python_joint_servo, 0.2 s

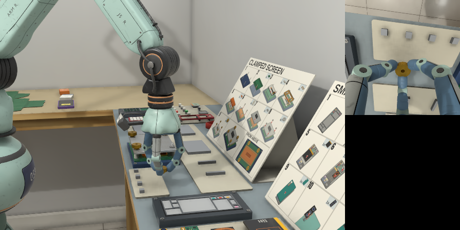R joints 30 29 106 6 38 -102, 404 -245 49, 0 0 -100, 40 92 0, 21, tips 0 -18 146, 16 9 146, -16 9 146. Torso joints 274. Base. Camera 250 -1191 410, 18 95 -24, 98 -19 -1
arm.servo_j([0.526, 0.508, 1.848, 0.113, 0.665, -1.773])
arm.gripper.move(0.021)
arm.move_thumb(0.000, -0.018, 0.146)
arm.move_index(0.016, 0.009, 0.146)
arm.move_middle(-0.016, 0.009, 0.146)
torso.move(0.274)
base.move(0.000, 0.000, 0.000)

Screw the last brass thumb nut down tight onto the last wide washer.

arm.servo_j([0.435, 0.470, 1.868, 0.097, 0.675, -2.067])
arm.gripper.move(0.006)
arm.move_thumb(0.000, -0.007, 0.141)
arm.move_index(0.003, 0.001, 0.139)
arm.move_middle(-0.002, 0.001, 0.139)
